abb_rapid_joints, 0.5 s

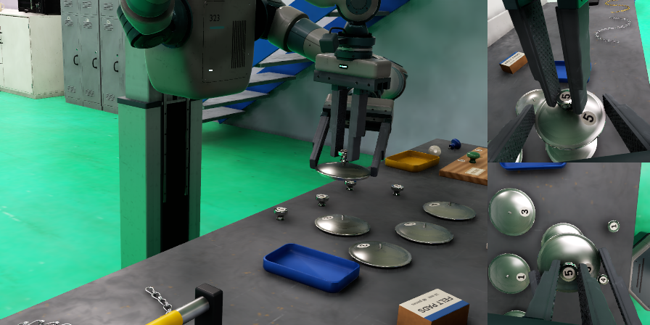R joints -55 146 39 85 124 -67 -51, 678 -321 138, 0 0 -100, -99 13 0, 25. L joints 71 0 -75 79 -118 41 7, 677 -318 115, 29 -82 -50, -94 -34 0, 97. Torso joints 653. Camera 1195 -1265 413, -60 76 -27, 78 63 4
T_ROB_R: MoveAbsJ [-55.4,146.4,39.3,84.8,123.6,-66.7,-51.1], vmax, fine, tool0;
T_ROB_R: g_MoveTo 25.0;
T_ROB_L: MoveAbsJ [71.2,-0.2,-74.7,78.9,-117.6,40.5,6.5], vmax, fine, tool0;
T_ROB_L: g_MoveTo 97.4;
Set_torso [653.2];

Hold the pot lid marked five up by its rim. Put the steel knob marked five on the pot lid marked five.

T_ROB_R: MoveAbsJ [-54.4,147.3,37.1,85.0,125.3,-65.3,20.9], vmax, fine, tool0;
T_ROB_R: g_MoveTo 19.0;
T_ROB_L: MoveAbsJ [71.1,0.0,-74.7,79.1,-117.8,40.4,6.8], vmax, fine, tool0;
T_ROB_L: g_MoveTo 87.7;
